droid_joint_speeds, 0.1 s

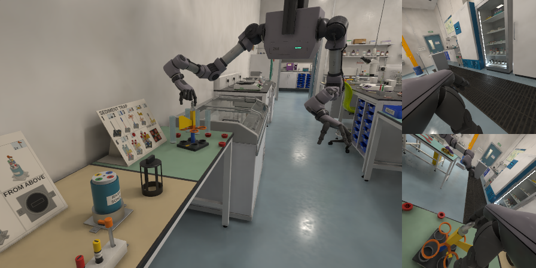R joints 19 43 87 81 -104 -80, 449 -433 1058, 0 0 -100, 3 100 0, 52, tips 15 1 124, 25 92 126, 5 44 74, -11 40 66, -27 38 59. L joints -29 4 122 134 67 -82, 325 315 931, 44 12 -89, -16 -96 -21, 96, tips 15 12 123, 26 -105 124, 5 -106 125, -16 -106 122, -40 -102 103. Torso joints 629. Base. Camera 1521 395 1284, -79 -54 -29, -57 82 0

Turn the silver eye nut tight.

[0.23, -0.04, -0.35, -0.12, -0.11, -0.21, 0.44, 0.000, 0.000, 0.000, 0.000, 0.000, 0.000, 0.000, 0.000, 0.000, 0.000, 0.000, 0.000, 0.000, 0.000, 0.000, -0.01, -0.03, 0.00, -0.02, -0.01, -0.01, 0.00, 0.000, 0.000, 0.000, 0.000, 0.000, 0.000, 0.000, 0.000, 0.000, 0.000, 0.000, 0.000, 0.000, 0.000, 0.000, 0.000, 0.000, 0.000, 0.00]
